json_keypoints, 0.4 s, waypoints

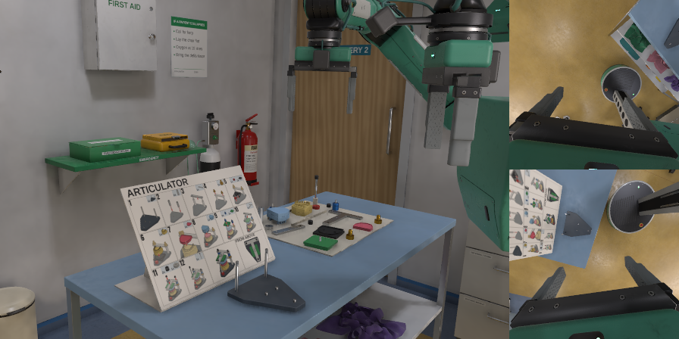R 496 66 476, 0 0 -100, -100 8 0, 110. L 342 466 460, 0 0 -100, 0 -100 0, 110. Base. Camera 491 1039 540, 14 -97 -21, -99 -15 3
{"right": {"points": [496.1, 66.1, 596.3, 561.1, 60.9, 476.4, 431.4, 70.9, 476.2]}, "left": {"points": [342.5, 465.9, 580.2, 342.4, 400.7, 460.3, 342.3, 530.7, 460.1]}, "base": [0.0, 0.0, 0.000]}

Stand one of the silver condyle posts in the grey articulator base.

{"right": {"points": [496.2, 67.1, 596.0, 561.2, 62.3, 476.1, 431.6, 71.6, 475.9]}, "left": {"points": [342.9, 466.7, 579.7, 342.8, 401.6, 459.8, 342.7, 531.6, 459.6]}, "base": [-6.0, -33.6, 0.036]}
